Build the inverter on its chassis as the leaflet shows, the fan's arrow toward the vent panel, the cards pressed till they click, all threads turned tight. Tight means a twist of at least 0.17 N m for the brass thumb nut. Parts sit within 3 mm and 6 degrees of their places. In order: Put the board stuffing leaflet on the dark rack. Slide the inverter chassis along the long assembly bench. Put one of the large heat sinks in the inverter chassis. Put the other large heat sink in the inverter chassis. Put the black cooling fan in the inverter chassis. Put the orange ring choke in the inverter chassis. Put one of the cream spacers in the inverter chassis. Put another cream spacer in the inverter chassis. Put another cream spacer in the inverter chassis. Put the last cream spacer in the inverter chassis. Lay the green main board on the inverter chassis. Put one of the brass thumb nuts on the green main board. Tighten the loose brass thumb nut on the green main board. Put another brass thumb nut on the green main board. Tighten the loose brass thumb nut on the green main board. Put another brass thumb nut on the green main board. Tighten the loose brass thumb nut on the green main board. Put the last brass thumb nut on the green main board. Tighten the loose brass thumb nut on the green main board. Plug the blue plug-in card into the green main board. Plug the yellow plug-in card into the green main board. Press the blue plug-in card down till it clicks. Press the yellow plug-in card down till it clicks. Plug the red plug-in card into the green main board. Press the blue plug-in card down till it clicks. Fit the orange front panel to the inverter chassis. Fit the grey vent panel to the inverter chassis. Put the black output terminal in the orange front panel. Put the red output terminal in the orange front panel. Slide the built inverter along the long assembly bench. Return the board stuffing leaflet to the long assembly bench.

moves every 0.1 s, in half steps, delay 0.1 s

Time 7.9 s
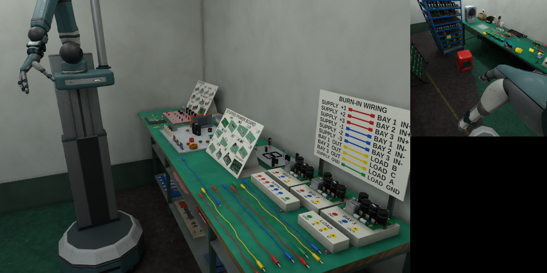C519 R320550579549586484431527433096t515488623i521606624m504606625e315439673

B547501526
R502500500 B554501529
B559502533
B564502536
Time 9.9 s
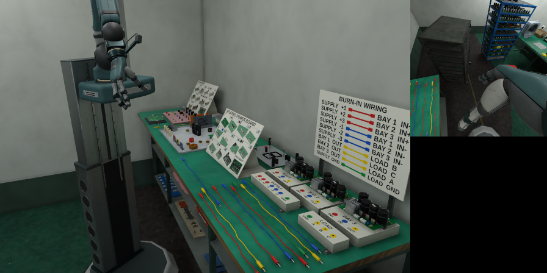C519 R439550506551586507466527410096t515488623i521606624m504606625e393439590

hold
hold
R500500500
hold
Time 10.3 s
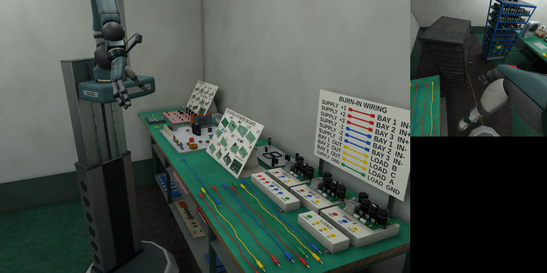C519 R438550506551586507466527410096t515488623i521606624m504606625e393439590

hold
hold
R519506517500490502500t500502501i500498501m500498500 B500500500
R542514537500478504500t500512501i500488501m500488500
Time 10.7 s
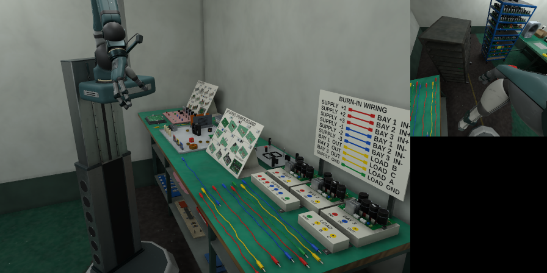C519 R440551508550586508469527409096t515488623i521605624m504606625e393439590

R564520556500466506500t500511501
R581524572499458508500t500513500i500488500m500488500
R591526578499454508500t500511500i500489500m500488500
R593528580498452506500t500513500i500488500m500488500
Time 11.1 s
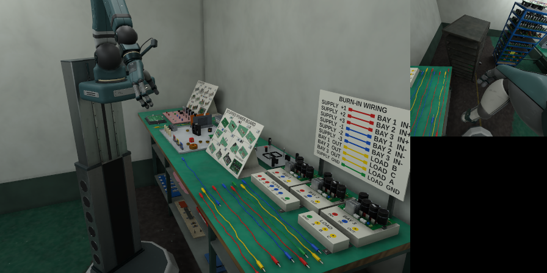C519 R454556521541589521494526403072t515503624i521590625m504591625e396439588

R597528583498452506500t500512500i500488500m500488500
R597528585498450506500t500505500i500496500m500495500
R597528587498450506500t500504500i500496500m500495500
R596528589498452506500t500499500i500499500m500499500
